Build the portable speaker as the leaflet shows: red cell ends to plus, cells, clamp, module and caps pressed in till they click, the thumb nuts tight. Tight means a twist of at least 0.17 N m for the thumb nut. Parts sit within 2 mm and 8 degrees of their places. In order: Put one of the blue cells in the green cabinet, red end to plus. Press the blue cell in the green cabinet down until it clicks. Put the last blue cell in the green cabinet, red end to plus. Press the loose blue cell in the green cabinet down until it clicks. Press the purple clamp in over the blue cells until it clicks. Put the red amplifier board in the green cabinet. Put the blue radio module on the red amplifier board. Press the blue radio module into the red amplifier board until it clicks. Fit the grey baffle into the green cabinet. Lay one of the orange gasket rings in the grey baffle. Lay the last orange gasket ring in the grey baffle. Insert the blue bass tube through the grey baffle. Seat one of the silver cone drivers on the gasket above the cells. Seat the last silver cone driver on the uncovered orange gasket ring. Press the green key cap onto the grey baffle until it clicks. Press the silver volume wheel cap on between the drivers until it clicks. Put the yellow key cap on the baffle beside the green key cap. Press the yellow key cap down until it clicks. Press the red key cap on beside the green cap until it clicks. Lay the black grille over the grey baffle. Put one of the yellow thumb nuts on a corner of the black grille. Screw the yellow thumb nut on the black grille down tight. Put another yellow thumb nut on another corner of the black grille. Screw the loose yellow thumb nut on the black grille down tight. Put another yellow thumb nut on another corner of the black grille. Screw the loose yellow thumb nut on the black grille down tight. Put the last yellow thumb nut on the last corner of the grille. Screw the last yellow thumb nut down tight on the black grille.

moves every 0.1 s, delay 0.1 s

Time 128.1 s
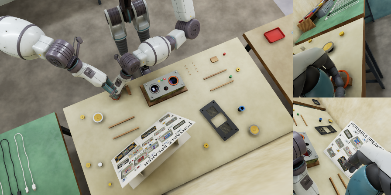C573 R442730335500600500586500449119t521486652i530630654m506630655e315661391 L454796349500600499559501581000t524452633i528432635m509446592e556766440

Lm500500496
L501500500t501493497m500500496
L502495500m500500496
L504487501m500500496
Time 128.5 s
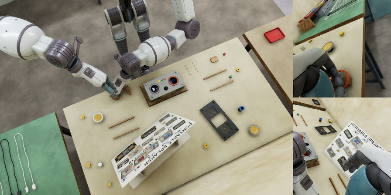C573 R442730335500600500586500449119t521486652i530630654m506630655e315661391 L454796349500600499559501581000t524452633i528433635m509446587e556766440

L514480501500499500500e514493497
L527477502500498500500t501496498i501504498m500500496
L541478504500494500500
L548479505500490500500m500499497
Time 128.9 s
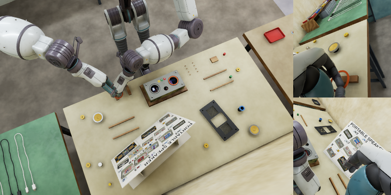C573 R442730335500600500586500449119t521486652i530630654m506630655e315661391 L462787350500600498557501582000t524451633i528432635m509446581e565763442

L551480505501487500500t501495497i501505497
L551480505501485500500t501494497i501506497m500498498
L552481505500484500500m500499499
L552482505500484499500
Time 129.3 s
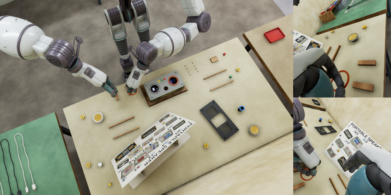C573 R442730335500600500586500449119t521486652i530630654m506630655e315661391 L481780353500600499542501591000t524451633i528432635m509445579e574762449

L552484504501485499500t501493497e525491518
L549488504501486499500i501507497e523491518
L537503503500488499500e514497520
L521518502500491499500e505503519
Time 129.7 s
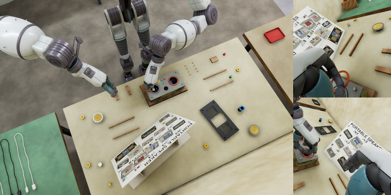C573 R442730335500600500586500449119t521486652i530630654m506630655e315661391 L505772355500600499519501598000t524451633i527432636m509444579e585759461

L508521501501494499500
L502515500500496499500t501495498i501505497
L500509500t501497498i501503497
Li501503498m500501502
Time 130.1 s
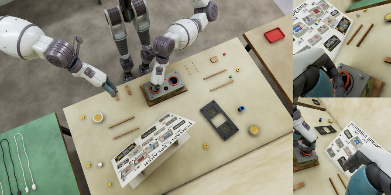C573 R442730335500600500586500449119t521486652i530630654m506630655e315661391 L509780356501600499511501599000t524451634i527433636m509444579e584761465

hold
hold
hold
L499502501
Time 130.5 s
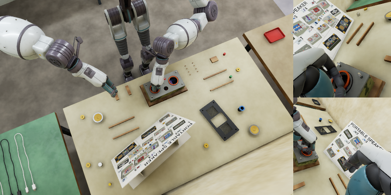C573 R442730335500600500586500449119t521486652i530630654m506630655e315661391 L509780356501600499511501599000t524451633i528432636m509445580e584761465

L499504501499500499500
L500504501498500499500
L500503501
L500503501
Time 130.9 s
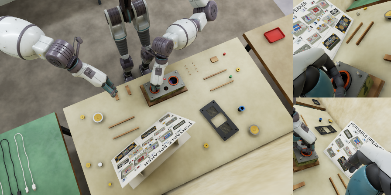C573 R442730335500600500586500449119t521486652i530630654m506630655e315661391 L509782356502600498511502599000t524451633i528432636m509445580e584761466

L500504500
L500503500
L500502500
hold
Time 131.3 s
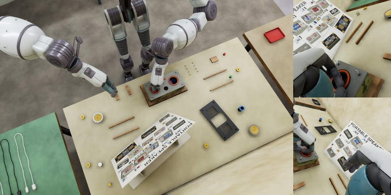C573 R442730335500600500586500449119t521486652i530630654m506630655e315661391 L509783356502600497511503599000t524452633i528432636m509445580e584761467

hold
Lt500498499i500502499m500500501
L500500500t500500501i500501500m500500501
Lt500501500i500499500m500500499
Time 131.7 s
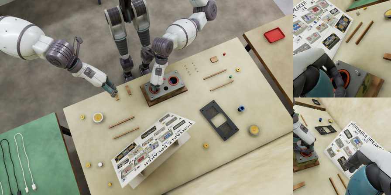C573 R442730335500600500586500449119t521486652i530630654m506630655e315661391 L509783356502600497511503599000t524452633i528432636m509445581e584761467

Lm500500499
Lt500502500i500498500
Lt500503500i500498500
Lt500506500i500496500
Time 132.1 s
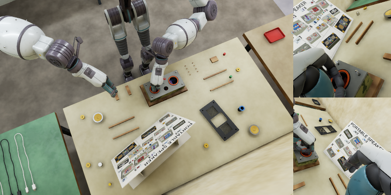C573 R442730335500600500586500449119t521486652i530630654m506630655e315661391 L509783356502600497511503599000t524452633i528431636m509445580e584761467

hold
Lt500503500i499497500m500500503
Lt500499500m500501507
Lt500499500m500501509
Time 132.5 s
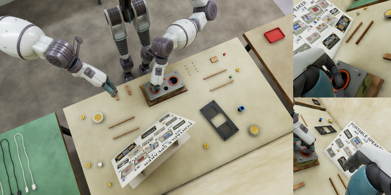C573 R442730335500600500586500449119t521486652i530630654m506630655e315661391 L509783356502600497511503599001t524458633i528427636m509445581e584761467

L500499500m500500507
Lm500500505
hold
Lm500500502
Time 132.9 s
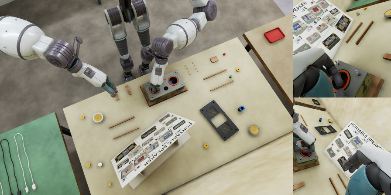C573 R442730335500600500586500449119t521486652i530630654m506630655e315661391 L509783356502600497511503599000t524457633i527427636m509446591e584761467

hold
hold
L500493500
L501486500
L507477498
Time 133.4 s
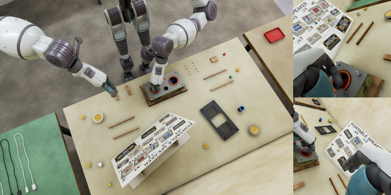C573 R442730335500600500586500449119t521486652i530630654m506630655e315661391 L509780356502600497511503599000t524457633i527427636m509446592e584761466

L515474496
L530480492500498500500
L543492488500495500500
L551500486501493500500
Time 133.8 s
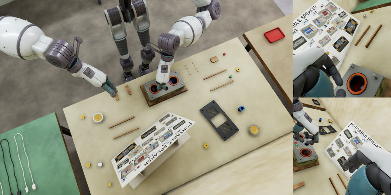C573 R442730335500600500586500449119t521486652i530630654m506630655e315661391 L521772354502600497507503600000t524457633i527427636m509446592e590756466

L551503486500492500500e520486511
L551505486500491500500
L551505486500490500500
L550505486500490500500
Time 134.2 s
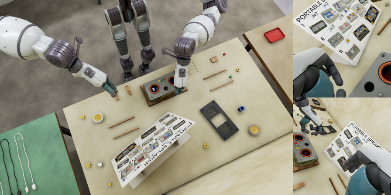C573 R442730335500600500586500449119t521486652i530630654m506630655e315661391 L543773348502600498494502600000t524457633i527427636m509446592e598751470

L550505485500490500500
L551505485500490500500
L551505486500489500500
L550505486500489500500
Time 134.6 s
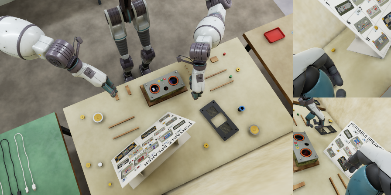C573 R442730335500600500586500449119t521486652i530630654m506630655e315661391 L563775343501600499481501598000t524457633i527427636m509446592e601749472

L550504486500489500500
L551504486499489500500e507493499
L550505486499489499500e506493497
L551506486500489499500e504494495
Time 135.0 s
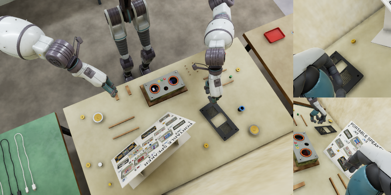C573 R442730335500600500586500449119t521486652i530630654m506630655e315661391 L588778337500600499463501593000t524457633i527427636m509446592e604745472

L551504486500489500500e503495493
L550505486500489500500e503495491
L550506486500490499500
L550504485499491499500
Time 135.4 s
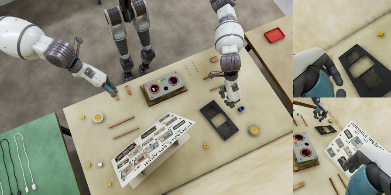C573 R442730335500600500586500449119t521486652i530630654m506630655e315661391 L607780332500600500450500587000t524457633i527427636m509446592e605743469

L549504486499491499500
L544505488500492499500
L537504489500494499500
L528503492499496499500
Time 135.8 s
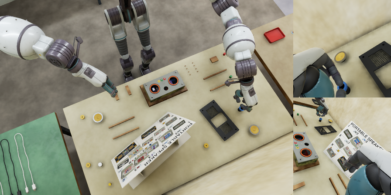C573 R442730335500600500586500449119t521486652i530630654m506630655e315661391 L628781327500600500440500580000t524457633i527427636m509446592e606741463

L519502494499497499500
L509501497
hold
hold
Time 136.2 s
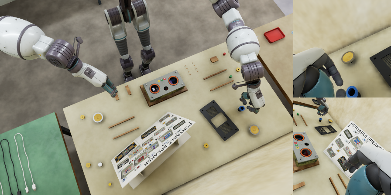C573 R442730335500600500586500449119t521486652i530630654m506630655e315661391 L635782325500600499437501578000t524457633i527427636m509446592e606739460

L500500500
L500501500t500502500i500498500
L497504498t500505500i499495500
L494508496t500508500i499492500
L494512496t500510501i499490500
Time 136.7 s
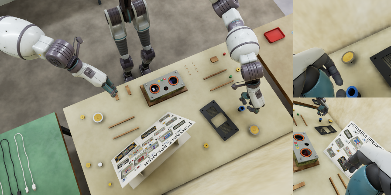C573 R442730335500600500586500449119t521486652i530630654m506630655e315661391 L634783325500600499437501578003t524459633i527424636m509446592e606740460

L497513497t500509502
L499514499t500505500
L500513500
L499511500
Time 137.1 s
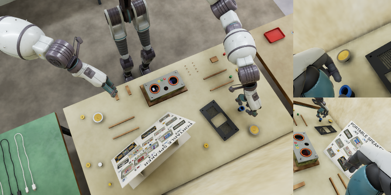C573 R442730335500600500586500449119t521486652i530630654m506630655e315661391 L633789323500600499437501578019t524469634i526415636m509446592e603742459

L500507500
L500503500
hold
hold
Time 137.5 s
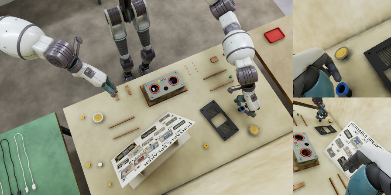C573 R442730335500600500586500449119t521486652i530630654m506630655e315661391 L633791323500600499437501578019t524469633i526414636m509446592e603743459

hold
Lt500497500i500504500
Lt500495500i500506500
hold
Li501506500
Lt500501500i500503500
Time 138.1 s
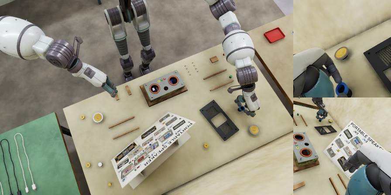C573 R442730335500600500586500449119t521486652i530630654m506630655e315661391 L633791323500600499437501578012t524466633i526420636m509446592e603743459

Lt500501499i500502498
Lt501499499i501502498m500500497
Lt501496499i501504499m500500496
Li500503500m500500496
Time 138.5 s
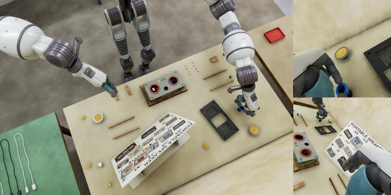C573 R442730335500600500586500449119t521486652i530630654m506630655e315661391 L633791323500600499437501578012t524466633i526422635m509446592e603743459

Li500504499m500500497
Lt500495498i501505498m500500497
Lt500494498m500500496
Li501506498m500500496
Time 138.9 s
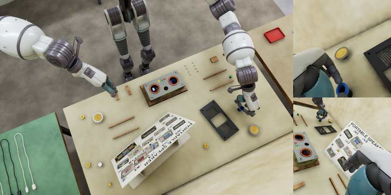C573 R442730335500600500586500449119t521486652i530630654m506630655e315661391 L633791323500600499437501578011t525465633i526422635m509446587e603743459

L497500501500501500500
L491499503t500493497i501507497m500499497
L481497505500503500500e502500508
L470493508500505500500m500499497
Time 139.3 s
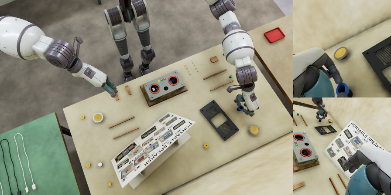C573 R442730335500600500586500449119t521486652i530630654m506630655e315661391 L631791324500600499438501578011t524465634i526422636m509446582e603743460

L460490511500507500500
L452491513501509501500
L450489513501510501500
L449488514500511500500
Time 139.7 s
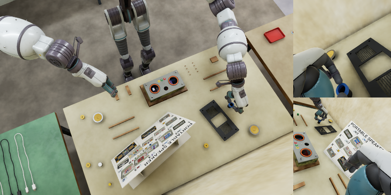C573 R442730335500600500586500449119t521486652i530630654m506630655e315661391 L612787328501600499447501585011t524465634i526422636m509445580e603745467

L449489514500511500500
L449489514501511501500e501501507
L449488514501512501500
L449489514501512501500
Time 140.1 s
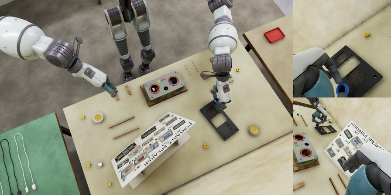C573 R442730335500600500586500449119t521486652i530630654m506630655e315661391 L592782333501600499460501592011t524465634i526422636m509445580e603746470

L448489514501512501500
L448489513501513501500
L448489513500513501500
L448489514500512501500
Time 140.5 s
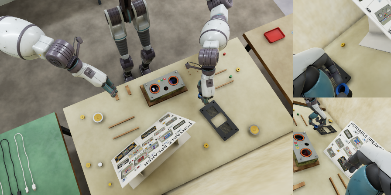C573 R442730335500600500586500449119t521486652i530630654m506630655e315661391 L567777340501600499480501598011t524465634i526422636m509445580e601748471

L448489514501511501500
L449488514501511501500e494503489
L449489514501511501500
L450490513501510500500
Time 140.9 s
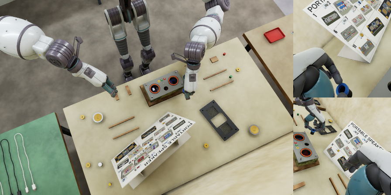C573 R442730335500600500586500449119t521486652i530630654m506630655e315661391 L545772345501600499496501600011t524465634i526422636m509445580e598750468

L454492512500509500500
L462497510500507501500
L474504507501505501500
L488509503501503500500
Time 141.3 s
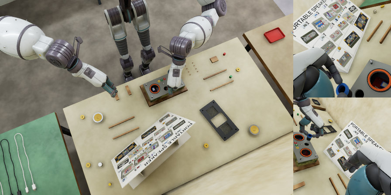C573 R442730335500600500586500449119t521486652i530630654m506630654e315661391 L526770350500600499508501600011t524465634i526422636m509445580e593754464

L497509501500502500500
L500505500500501501500
hold
hold
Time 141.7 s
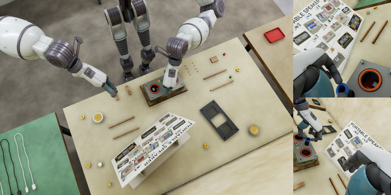C573 R442730335500600500586500449119t521486652i530630654m506630655e315661391 L524773350500600499511500599011t524465634i526422636m509445580e593754464

hold
L500501499502500500500t501492497m500500499
L500502498505500500500
L500503497507500501500
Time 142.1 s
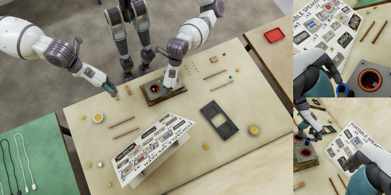C573 R442730335500600500586500449119t521486652i530630654m506630655e315661391 L524773350500600503511497599011t524465634i526422636m509445579e592754462

L500503497508500501500
L499504496510500500500
L499504496513500499500
L500502496512500498500
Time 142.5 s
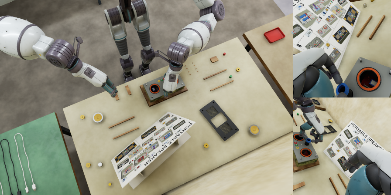C573 R442730335500600500586500449119t521486652i530630654m506630655e315661391 L524775349499598518511482598011t524465634i526422636m509445579e590753454

L500501497
L500502499
L500502499
L500502499
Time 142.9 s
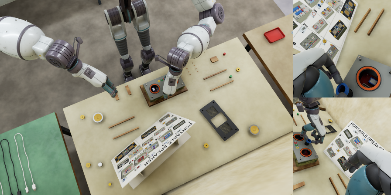C573 R442730335500600500586500449119t521486652i530630654m506630655e315661391 L524776349500597523511477597011t524465634i526422636m509445579e589752451

L500503499
L500504501497500501500
L500503504490500501500
L501503507485500502500
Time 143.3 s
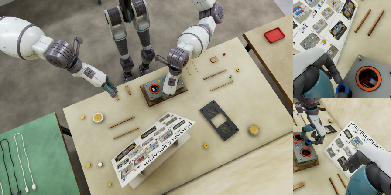C573 R442730335500600500586500449119t521486652i530630654m506630655e315661391 L524777348500598520511480597011t524465634i526422636m509445579e589752452

L502503508483500502500
L501504506487500502500
L500505503
L500506500498500500500
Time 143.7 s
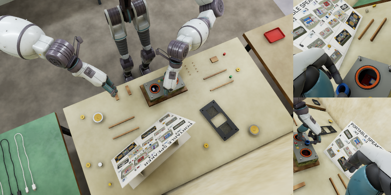C573 R442730336500600500586500449119t521486652i530630654m506630655e315661391 L524779350498600500511501599011t524465634i526422636m509445579e592756467

L500506499
L500506500
L500505500
L500504500
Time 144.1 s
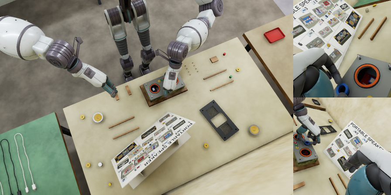C573 R442730335500600500586500449119t521486652i530630654m506630655e315661391 L525781350498600499511501599011t524465634i526422636m509445579e592756469

L499503500
hold
L500501500
hold
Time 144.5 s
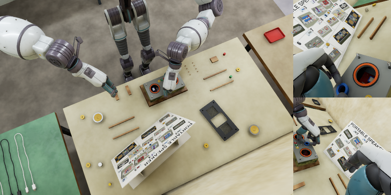C573 R442730335500600500586500449119t521486652i530630654m506630655e315661391 L524782350498600499511501599011t524465634i526422636m509445579e591756469

hold
Lt501496498i501504499
L500500500t500501500i500501500
Li500499500
hold
Lt500501500i500498500
Lt500502500i500498500
Lt500504500i499496500
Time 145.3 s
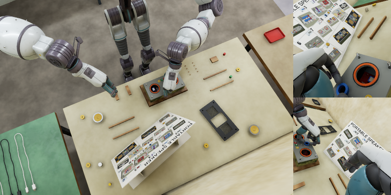C573 R442730335500600500586500449119t521486652i530630654m506630655e315661391 L524782350498600499511501599013t524466633i526421636m509445579e591756469

Lt500502500i499495500m500501506
Lm500500507
Lt500499500m500500507
Lm500500507
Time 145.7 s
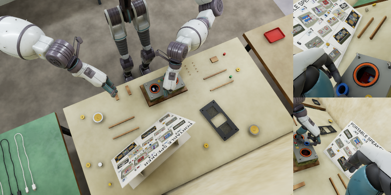C573 R442730335500600500586500449119t521486652i530630654m506630655e315661391 L524782350498600499511501599018t524469633i525416636m509445585e591756469

L500499500m500500506
Lm500500505
hold
hold
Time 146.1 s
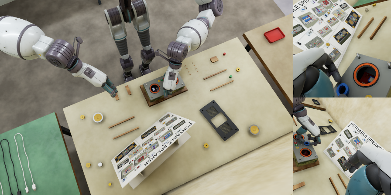C573 R442730335500600500586500449119t521486652i530630654m506630655e315661391 L524782350498600499511501599018t524468633i525416636m509445592e591756469

L500494500
L500488500
L500483500e505494492
L500483500
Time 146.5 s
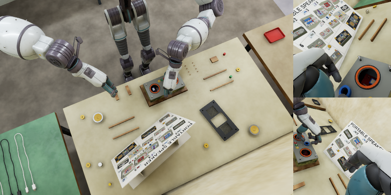C573 R442730335500600500586500449119t521486652i530630654m506630655e315661391 L524777350498600499511501599018t524468633i525416636m509445592e592755467

L500488500
hold
hold
hold
hold
